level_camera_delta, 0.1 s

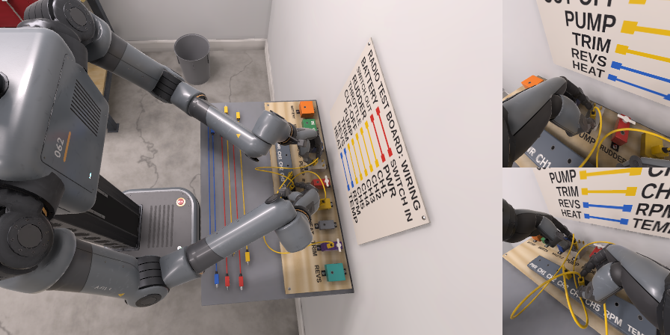R 169 801 265, -29 77 57, 94 12 32, 8, tips 17 29 124, 25 64 125, 6 44 74, -13 40 66. L 233 787 365, 38 81 -44, -64 -12 -76, 8, tips 17 -29 124, 25 -64 125, 6 -44 75, -13 -40 66. Base. Camera 850, 5 92 38, 100 -5 0

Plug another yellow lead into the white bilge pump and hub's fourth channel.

R501480496500500500492t502517495i499484494m500500497r500500497 L491484511500500500499t500499500i500501500m500500500r500500499 B500500500
